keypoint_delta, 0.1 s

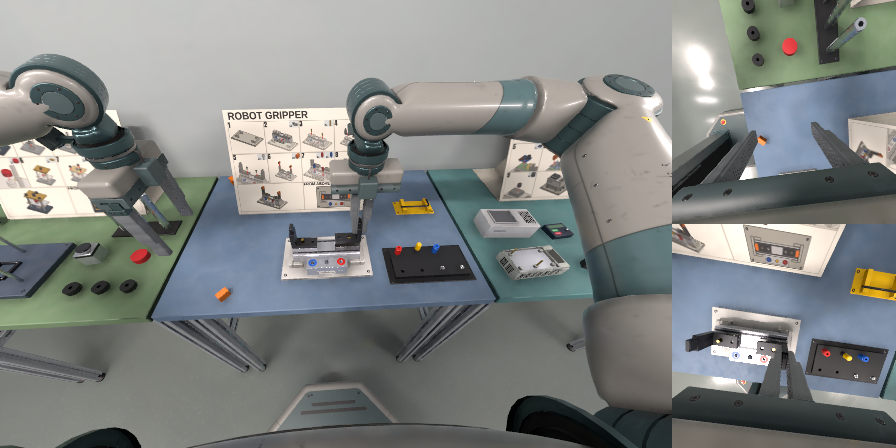R 55 390 348, 0 100 0, 100 0 6, 10. L -338 355 310, 0 100 0, -5 0 100, 99. Base. Camera 513, 0 74 67, 100 0 0

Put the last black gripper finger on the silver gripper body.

R500506500510500501490500499 L500500500500500500500500500 B500500500
